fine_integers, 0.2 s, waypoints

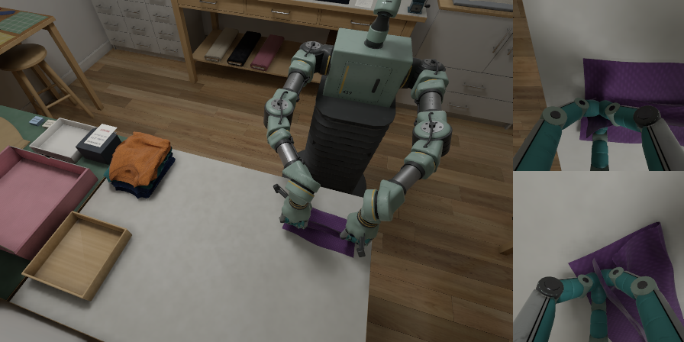R 650 -131 24, -3 0 -100, -49 87 2, 0, tips 0 -5 143, 8 2 145, -4 3 143. L 650 66 26, -3 0 -100, 50 -87 -1, 0, tips 0 7 144, 6 -2 144, -9 -3 145. Base. Camera 1062 -137 863, -56 -17 -81, -29 96 0
64953,-13088,2418,7889,-30074,-127,0,0,-540,14313,761,185,14474,-448,296,14345,64992,6621,2613,-30311,-8042,514,0,0,691,14442,551,-192,14409,-936,-307,14531,0,0,0

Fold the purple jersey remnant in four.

65342,-13129,1950,7937,-30271,-69,3185,0,1610,12767,-2369,-1396,11556,2350,-1356,11695,65774,6622,2176,-30343,-8046,117,3353,0,-1742,12698,-2500,1435,11583,2464,1398,11449,-2,1,0
